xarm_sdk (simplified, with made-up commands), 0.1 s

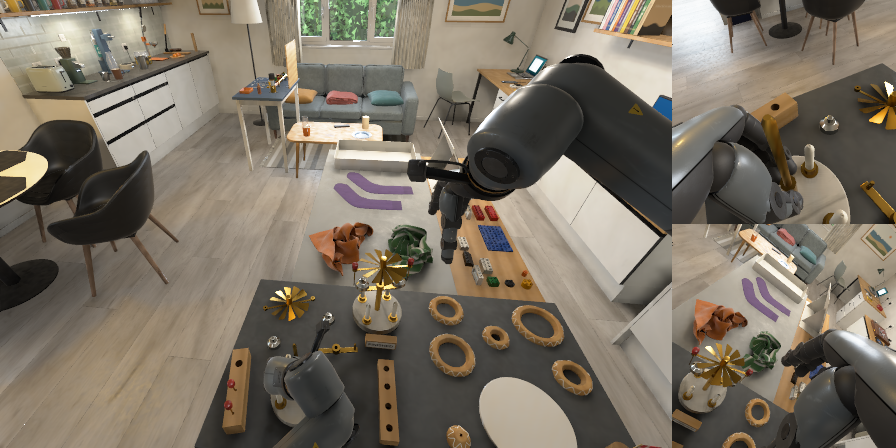R 538 -91 484, 0 0 -100, 100 0 0, 96, tips 17 -13 122, 29 106 123, 6 107 125, -18 107 121. L 441 158 121, 42 -18 -89, 1 -98 20, 15, tips 16 -29 124, 25 -61 124, 6 -61 124, -13 -40 66. Base. Camera 135 15 792, 78 14 -62, 17 -98 0
right.set_servo_cartesian([538.2, -91.3, 484.3, -179.9, 0.0, 90.0])
right.set_gripper_position(850)
right.move_thumb(16.8, -12.7, 121.9)
right.move_index(29.1, 106.0, 123.5)
right.move_middle(5.6, 107.0, 124.6)
right.move_ring(-18.0, 106.8, 121.1)
left.set_servo_cartesian([441.4, 157.6, 120.6, 167.1, -24.2, 6.0])
left.set_gripper_position(136)
left.move_thumb(16.5, -29.4, 123.6)
left.move_index(24.8, -61.4, 124.3)
left.move_middle(5.6, -61.0, 124.4)
left.move_ring(-13.1, -40.3, 66.5)
base.move(0.0, 0.0, 0.0)

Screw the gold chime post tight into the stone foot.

right.set_servo_cartesian([538.0, -91.0, 484.5, -180.0, 0.0, 90.0])
left.set_servo_cartesian([441.4, 158.0, 120.6, 167.1, -24.2, 6.0])
left.set_gripper_position(111)
left.move_thumb(16.5, -28.4, 123.5)
left.move_index(24.8, -57.4, 124.3)
left.move_middle(5.6, -56.1, 124.4)
left.move_ring(-13.3, -40.3, 65.7)
